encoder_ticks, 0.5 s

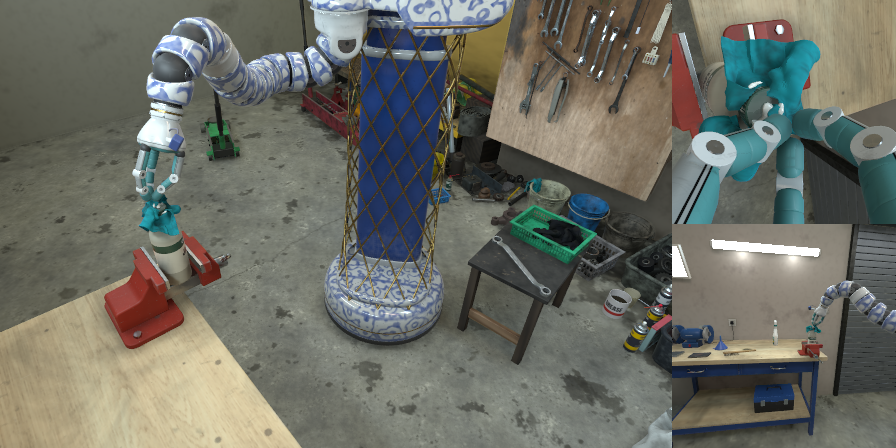R joints 64 32 -33 11 -4 -36 76, 924 -410 282, 48 -12 -87, 20 -95 25, 5, tips 0 -3 148, 11 8 148, -10 10 147. Torso joints 498. Camera 1590 113 779, -78 -17 -60, -21 98 0
2776,2409,1671,2177,2001,1636,2907,5,0,-3,148,11,8,148,-10,10,147,498

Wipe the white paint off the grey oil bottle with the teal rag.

2761,2412,1685,2174,2013,1639,2902,36,0,26,127,-23,-13,119,21,-13,120,498
